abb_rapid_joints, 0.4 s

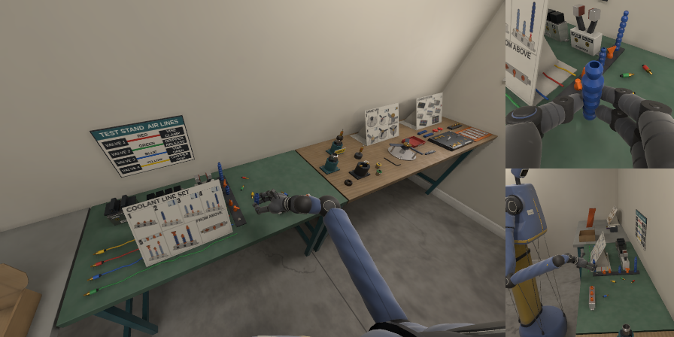R joints 4 24 -6 116 -62 -31 133, 706 -104 1021, 54 64 -55, 76 -64 0, 16, tips 0 -20 176, 15 19 178, -15 19 178. Torso joints 936. Camera 138 -16 1760, 75 -8 -66, -11 -99 0
MoveAbsJ [4.2,23.7,-6.0,116.3,-62.4,-30.6,132.7], vmax, fine, tool0;
g_MoveTo 16.3;
Set_thumb [0.0,-19.6,175.9];
Set_index [15.2,19.4,177.6];
Set_middle [-15.2,19.1,177.9];
Set_torso [936.1];

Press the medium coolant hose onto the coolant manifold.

MoveAbsJ [2.6,27.0,0.2,117.7,-61.9,-31.1,136.8], vmax, fine, tool0;
g_MoveTo 1.8;
Set_thumb [0.0,-1.8,168.4];
Set_index [15.2,5.6,172.8];
Set_middle [-15.2,5.0,172.8];
